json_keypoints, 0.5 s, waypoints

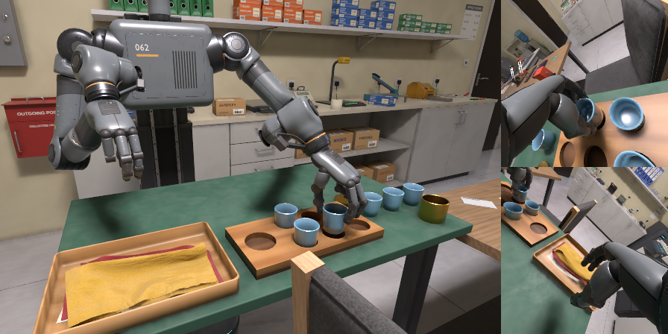R 434 -151 179, 0 0 -100, 99 17 0, 61, tips 17 8 124, 27 85 125, 6 86 125, -13 40 67. L 611 246 78, 0 1 -100, -87 -49 0, 45, tips 17 -16 124, 26 -78 125, 6 -78 125, -13 -43 58. Base. Camera 1052 -159 381, -86 39 -34, 42 91 1
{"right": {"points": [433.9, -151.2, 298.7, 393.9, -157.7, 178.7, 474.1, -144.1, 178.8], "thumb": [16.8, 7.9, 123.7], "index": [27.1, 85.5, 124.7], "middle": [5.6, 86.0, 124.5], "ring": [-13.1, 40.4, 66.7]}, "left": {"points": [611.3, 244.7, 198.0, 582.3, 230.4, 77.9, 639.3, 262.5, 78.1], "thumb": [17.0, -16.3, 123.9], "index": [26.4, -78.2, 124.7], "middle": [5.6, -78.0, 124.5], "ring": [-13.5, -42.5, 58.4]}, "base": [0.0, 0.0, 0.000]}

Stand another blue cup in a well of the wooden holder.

{"right": {"points": [433.8, -151.1, 298.7, 393.7, -157.6, 178.7, 474.2, -144.0, 178.8], "thumb": [16.9, 7.7, 123.7], "index": [26.8, 85.7, 124.7], "middle": [5.6, 86.2, 124.5], "ring": [-13.2, 40.4, 66.8]}, "left": {"points": [610.1, 246.2, 195.5, 588.3, 234.6, 75.4, 632.4, 259.5, 75.6], "thumb": [17.6, -22.9, 123.4], "index": [26.5, -75.9, 123.8], "middle": [5.6, -74.7, 123.9], "ring": [-13.3, -41.9, 58.9]}}
